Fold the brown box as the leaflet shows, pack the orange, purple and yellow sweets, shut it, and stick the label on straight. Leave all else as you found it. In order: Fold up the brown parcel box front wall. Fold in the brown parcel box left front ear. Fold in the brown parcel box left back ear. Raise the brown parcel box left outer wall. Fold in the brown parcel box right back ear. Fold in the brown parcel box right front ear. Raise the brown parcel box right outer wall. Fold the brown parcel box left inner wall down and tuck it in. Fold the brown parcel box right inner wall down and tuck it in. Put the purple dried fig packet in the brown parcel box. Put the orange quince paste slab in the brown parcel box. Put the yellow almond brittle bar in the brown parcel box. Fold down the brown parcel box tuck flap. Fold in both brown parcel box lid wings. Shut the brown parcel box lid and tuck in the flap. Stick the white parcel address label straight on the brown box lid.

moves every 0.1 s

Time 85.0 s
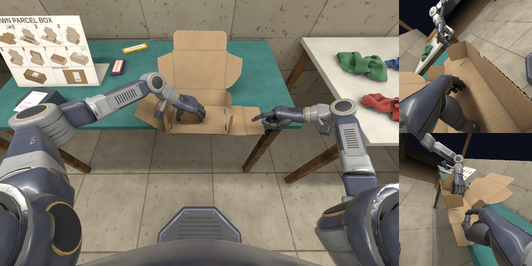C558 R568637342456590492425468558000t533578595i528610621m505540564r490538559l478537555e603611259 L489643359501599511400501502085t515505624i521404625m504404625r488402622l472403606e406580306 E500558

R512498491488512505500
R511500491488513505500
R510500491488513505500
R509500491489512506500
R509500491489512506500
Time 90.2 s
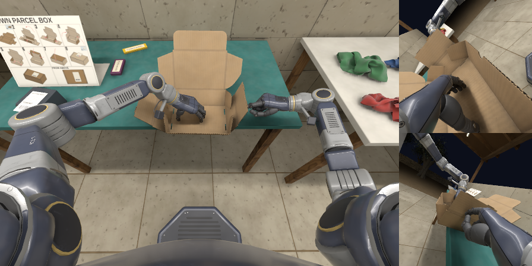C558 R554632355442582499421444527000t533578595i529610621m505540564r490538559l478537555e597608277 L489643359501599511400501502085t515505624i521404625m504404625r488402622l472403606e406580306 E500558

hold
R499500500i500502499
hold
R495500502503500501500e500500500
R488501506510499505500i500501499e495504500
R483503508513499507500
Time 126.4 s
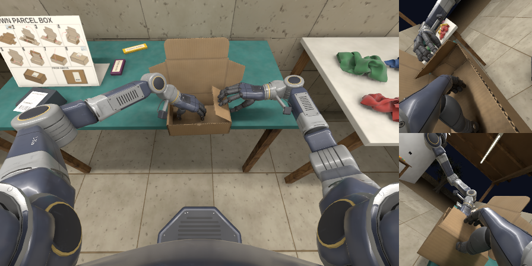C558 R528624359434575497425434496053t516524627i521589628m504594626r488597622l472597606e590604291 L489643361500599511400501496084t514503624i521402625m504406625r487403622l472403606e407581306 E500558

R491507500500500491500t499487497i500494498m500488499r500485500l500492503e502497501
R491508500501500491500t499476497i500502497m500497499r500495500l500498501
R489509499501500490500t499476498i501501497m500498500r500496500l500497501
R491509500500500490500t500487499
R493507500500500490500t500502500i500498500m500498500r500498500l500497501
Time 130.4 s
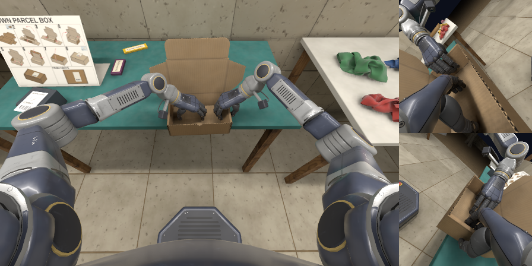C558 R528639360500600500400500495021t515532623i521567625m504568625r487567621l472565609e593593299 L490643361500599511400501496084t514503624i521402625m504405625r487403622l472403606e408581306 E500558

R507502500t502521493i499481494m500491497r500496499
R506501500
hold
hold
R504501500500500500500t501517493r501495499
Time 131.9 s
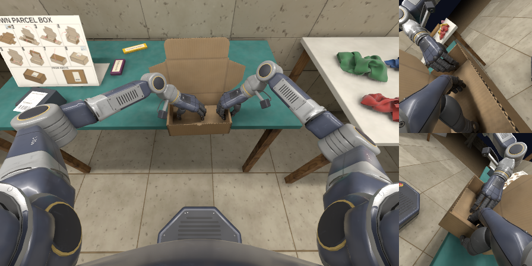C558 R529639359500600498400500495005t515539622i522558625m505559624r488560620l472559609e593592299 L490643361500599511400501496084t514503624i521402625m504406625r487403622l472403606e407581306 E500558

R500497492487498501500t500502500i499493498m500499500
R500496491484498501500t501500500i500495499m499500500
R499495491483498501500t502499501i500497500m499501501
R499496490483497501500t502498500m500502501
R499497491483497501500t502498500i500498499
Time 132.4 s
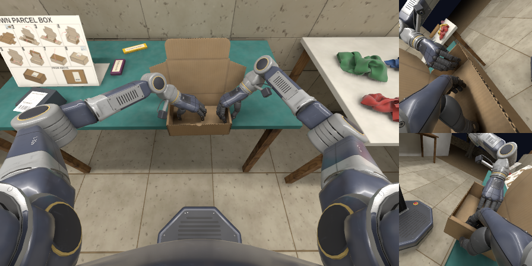C558 R529638354499596473400497492008t514535623i521558625m504559624r488561621l473558609e586589305 L490643361500599511400501496084t514503624i522402625m505405625r487403622l472403606e407581306 E500558

R500497492484498501500t501500500m500500501l500498500
R500497493486498500500t500500501i500498500
R500498495489499500500t500502500i500498500
R499499497
Rm500499500l500499500
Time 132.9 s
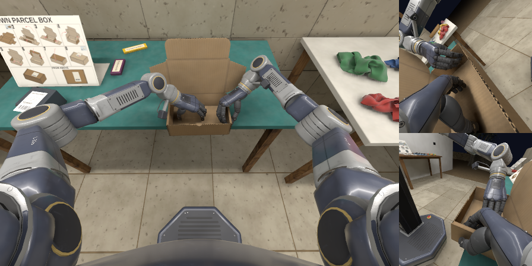C558 R529636350499587450401493490010t515534624i521557625m504560625r488561621l473556609e579587310 L490643361500599511400501496084t514503624i522402625m505405625r487403622l472403606e407581306 E500558

hold
Rt501505499i500497499
Rt502514495i500492497m500497498r500499500
Rt503525491i499487495m500494497r500498499
Rt504529487i499484493m500493496r500497499
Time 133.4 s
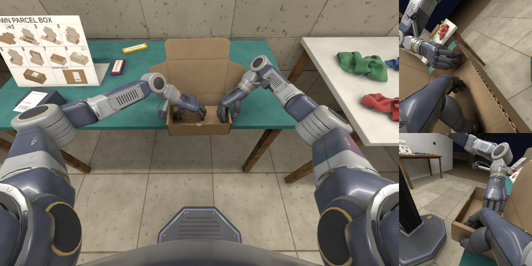C558 R529636350499587450401493490005t515537623i520556625m504556624r488560621l472555609e579587310 L490643361500599511400501496084t514503624i522402625m504405625r487403622l472403606e407581306 E500558

Rt504527488m501495498
R499500500i500483493m501495498l500499500
Rr500499500
Ri499482493
Rt503526488
R499500499t502524489i498484493
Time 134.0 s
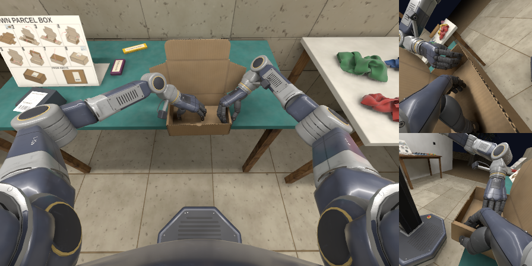C558 R529636350499587450401493491004t516537623i521556625m505556624r488558620l472554609e579587310 L490643360500599511400501496084t514503624i522402625m504405625r487403622l472403606e407581306 E500558

R499503499t502520492i500486495m500496499
R499507500t502518493i500488495m500497499
R499511500t502516494m500498499
R499514499t501514495i499489496
R499516499t500513496i500489496r500501501
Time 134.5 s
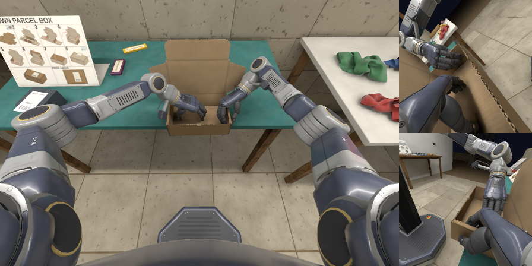C558 R529638350498587450401493491004t518537623i520557625m504556624r488557620l472554609e577588310 L490643361500599511400501496084t514503624i521402625m504405625r487403622l472403606e407581306 E500558

R499516499t498512496i500490496m500498500
R499516499t497512496m500499500
R500517498t498513496i500492497r500499500
R500517498498500499500
R500517498e494501502
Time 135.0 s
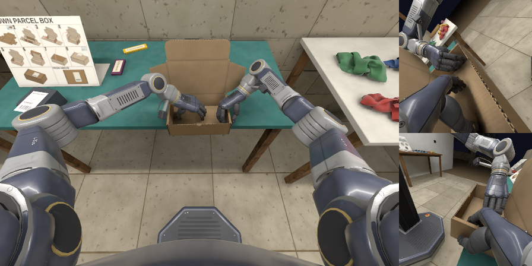C558 R529640351498588453401493490005t520536624i521556625m504556624r488558621l472554609e577589311 L490643361500599512400501496084t514503624i521402625m504405625r487403622l472403606e407581307 E500558

Rt497513496
R501516497
hold
hold
R500510496t497509497i499495498
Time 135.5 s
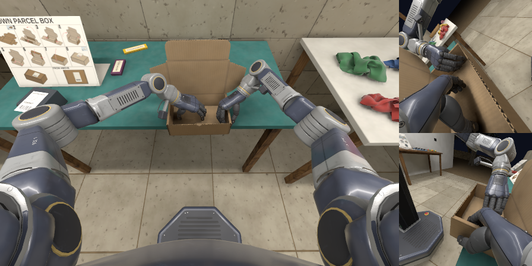C558 R529641352499589455401493489005t520536624i522556625m504556624r488557621l472554609e578588311 L490643361500599512400501496084t513503624i521402625m504405625r487403622l472403606e407581307 E500558

R500504495494502499500t499503499i500499499
R500499494t500499500i500501500m500501500r500501500l500501500
R499495494t501498500i500502500m500503500r500503500l500503500 L498508500
R499495496500501500500i500502500 L497497500
R500495499506502500500 L497482500
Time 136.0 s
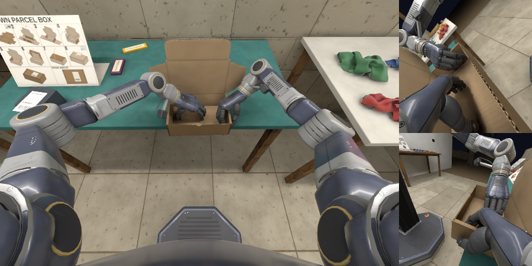C559 R528639349498589454401493492010t520533624i522558625m504558624r488560621l472556609e581589307 L489642360500599511400500496084t515502624i521403625m504404625r487403622l472403606e407581305 E500558

R500495501511503500500 L500462499t500501500m500499500e495479504
R500494500515503500500 L499450497500499500500e493472504
R501494500516502500500 L494451494499498499500e490477499
R500495502516502500500 L487457491499496498500e484482492
R499496503516503500500i500501500l500501500 L474467486499492498500e473485481
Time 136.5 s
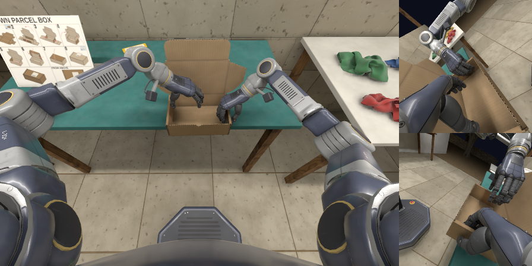C558 R528637351497597478400495494011t520533624i522559625m504559624r488560621l472557609e591592300 L486620358501599510400502493085t515503624i521403625m504403625r487403622l472403606e401569304 E500558

R499496503516503500500 L464475481498489497500e466490471
R500496501514502500500t498500500i500502500m500501500r500501500l500507500 L459480477498487495500e464497462
R500497501511501500500t495503500i499497500m500498501r500497500l501497500 L457482476498487495500e465498457
Rt495504500r500496500l501494500e505500496 L456482476497487496500
R500500500502500500500t497502500l501494500 L456483476497486496500
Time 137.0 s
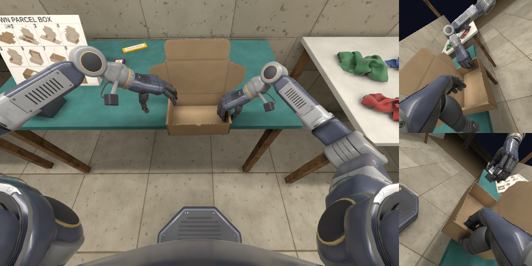C558 R528635353497600500400497497008t516534625i521557625m504557625r488558621l472556610e597594294 L462607346507599508406509467085t515503624i521403625m504403625r487403622l472403606e382565283 E500558

R500499506t499499500i500496500m500496500r500496500l501499500 L456482476497486495500
R500500511i500496500m500496500r500496500 L456483475497486495500e483501449
R501500517500501500500i500496500m500495500r500496500 L456482476498486496500e487499448
R501500521i500495500m500501500r500501500 L456483476498487496500e491499448
R501500523t500509498i500498499m500500499r499500500l500499499 L457483476497487495500e495500448
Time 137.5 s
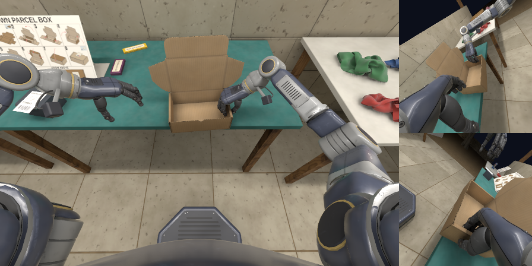C558 R529635361497600500400497498008t515530625i521553626m504554626r488555622l473556610e593591299 L441598334514599507418515445085t515503624i521403625m504403625r487403622l472403606e373566253 E500558

R501500523500501500500t501515496i500497498m500499499r500499500 L458483476497487496500e500501454
R501500523t501519494i500495497m500496498r500498499 L464485480498489497500e502500462
R501499523t501516495r501497499 L473489484498491497500e503500473
R501499523i499491497m500495498 L485493491e501499485
R501500522501501500500
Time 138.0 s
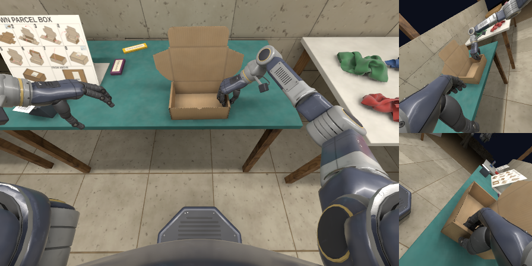C558 R529635374497600499400497498005t516534624i521554625m504555625r488555622l473555609e585586308 L424591324519598507430518431085t515503624i521403625m504403625r487403622l472403606e373566234 E500558

R501500519
R501499514 L501500500500500500500
R501499506
R501499501
hold
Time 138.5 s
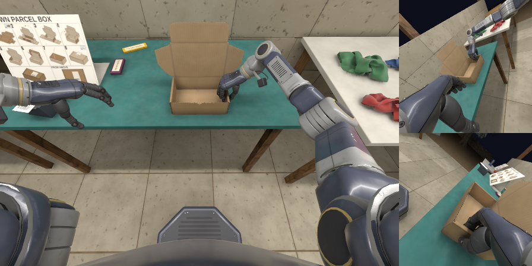C558 R529635380497600500400497499005t516534624i521554625m504554625r488555622l473555609e579582311 L424591324519598506430518431085t515503624i521403625m504403625r487403622l472403606e373566233 E500558

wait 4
L502499499
hold
hold
hold
Rt500507498i500496498m500498499r500499499
Rt500501500i500499500m500499500r500499500
Rt500498500i500502500m500502500r500502500l500502500
Rt500498500i500503500m500503500r500503500l500503500
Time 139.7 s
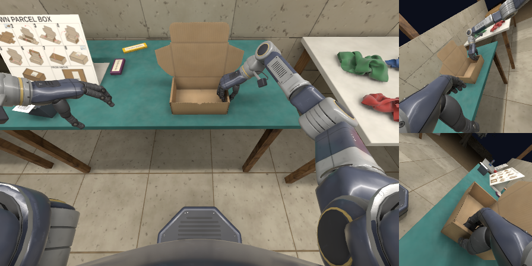C558 R529635380497600500400497499007t516533625i521555626m504555625r488555622l473555609e579582311 L424591325519598506430518431085t515503624i521403625m504403625r487403622l472403606e373566234 E500558

R502500499t500497500i500504500m500504500r500505500l500505500
Rt500493500i500510500m500509500r500508500l499510500
Rt500492500i500512500m500511500r500508500l500509500
R500499498t500495500i500509500r500509500l500509500
Rl500506500
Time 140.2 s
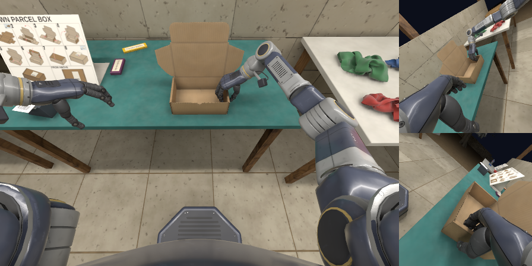C558 R529635380497600500400497499028t516525625i521567625m504567625r488565622l473567609e580583311 L424591325519598506430518431085t515503624i521403625m504403625r487403622l472403606e373565234 E500558

Rt499501500
hold
hold
R501492499
R501480499
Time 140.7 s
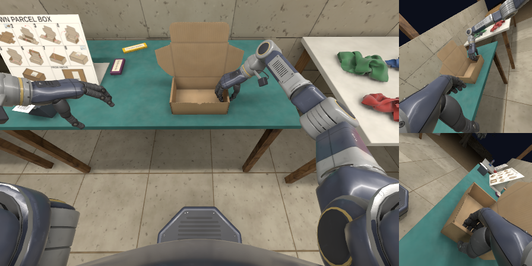C558 R529632380497600500400497499028t515525625i521568626m504568625r488569622l472570609e580582311 L424591325519598506430518431085t515503624i521403625m504403625r487403622l472403606e373566234 E500558

R503468497500501500500
R505461492500503501500e516486497
R512462484500506502500
R522470474499510502500
R529478466499513503500
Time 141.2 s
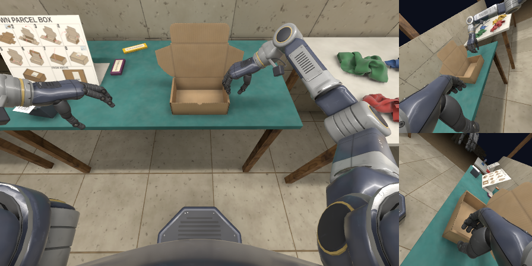C558 R536615372495600500401495511028t515526625i521568626m504568625r488569622l472570609e592579305 L424592325519598506430518431085t515503624i521403625m504403625r487403622l472403606e373566233 E500558

R531481462499515504500
R531481461499515504500e537511457
R531481461499515503500e532508457
R531482461499514503500e527508456
R530482462499514504500e522509455
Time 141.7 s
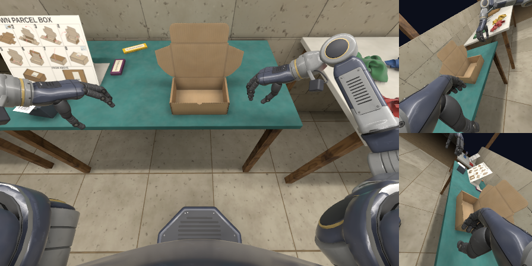C558 R553605352488599503408488538028t515526625i521568626m504568625r488569622l472570609e612586281 L424592325519598506430518431085t515503624i521403625m504403625r487403622l472403606e373566234 E500558

R531482462499515504500e518507455
R531482461498515503500
R531481461498515503500
R531481462499514503500
R528483465499513503500
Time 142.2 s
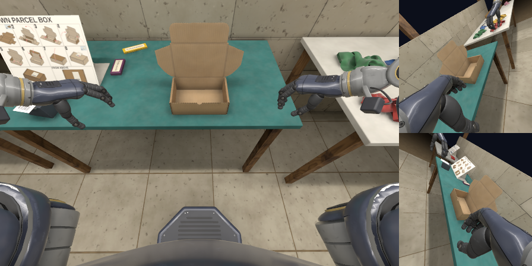C558 R568595333484599505422484561028t515526625i521568626m504568625r488569622l472570609e618590256 L424591325519598506430518431085t515503624i521403625m504403625r487403622l472403606e373566234 E500558

R523486471499511503500e502501466
R515491481499507502500
R506496492
hold
R500500500
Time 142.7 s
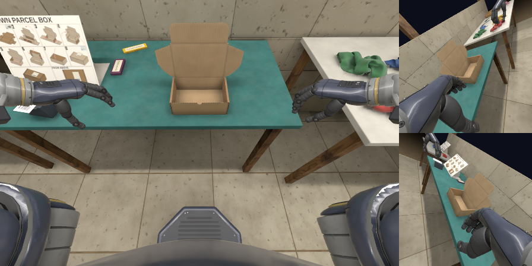C558 R574591325481598506430482569028t515526625i521568626m504568625r488569622l472570609e619591246 L424592325519598506430518431085t515503624i521403625m504403625r487403622l472403606e373566234 E500558

hold
B501501500
B502506500
B505512500
B508518500
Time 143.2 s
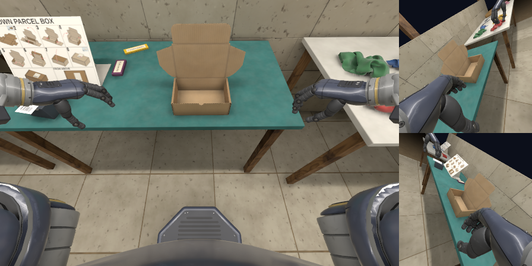C558 R574592325481598506430482569028t515526625i521568626m504568625r488569622l472570609e618591246 L424591325518598506430517431085t515503624i521403625m504403625r487403622l472403606e372566235 E500558

B512524500
B514530500
B516536500
B518541501
B521545501
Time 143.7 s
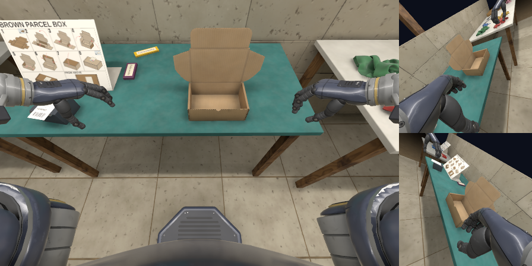C558 R574591325481598506430482569028t515526625i521568626m504568625r488569622l472570609e618591246 L424591325518598506430517431085t515503624i521403625m504403625r487403622l472403606e372566235 E500558

B523549500
B525554500
B526557500
B527560501
B528562501
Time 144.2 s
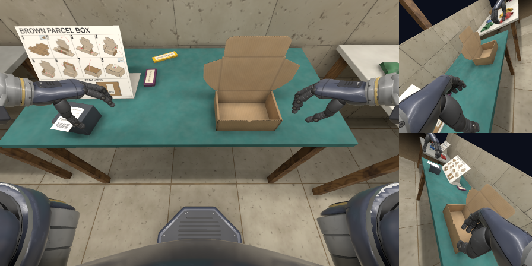C558 R574591325481598506430482569028t515526625i521568626m504568625r488569622l472570609e622591244 L424591325518598506430518431085t515503624i521403625m504403625r487403622l472403606e376566233 E500558

B529564500
B530565500
B530566501
B530566501
B530565500
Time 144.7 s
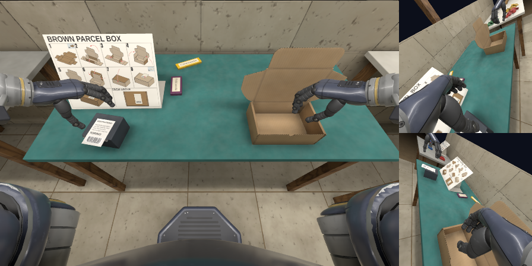C558 R574591325481598506430483569028t515526625i521568626m504568625r488569622l472570609e623591244 L424592325519598506430518431085t515503624i521403625m504403625r487403622l472403606e377566233 E500558

B529563500
B528561500
B527559501
B526557501
B524553500
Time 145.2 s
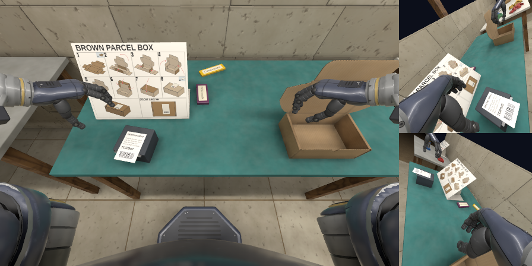C558 R574591325482598506430483569028t515526625i521568626m504568625r488569622l472570609e622591244 L424592325519598506430518431085t515503624i521403625m504403625r487403622l472403606e376566233 E500558

B522549500
B520544500
B518539500
B516534500
B513529501
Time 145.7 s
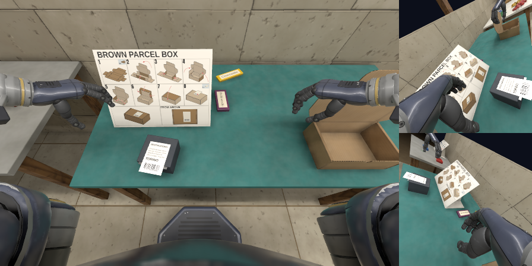C558 R575591325482598506430483569028t515526625i521568626m504568625r488569622l472570609e619591246 L424592325519598506430518431085t515503624i521403625m504403625r487403622l472403606e374566234 E500558

B510523500
B508517500
B505511500
hold
hold
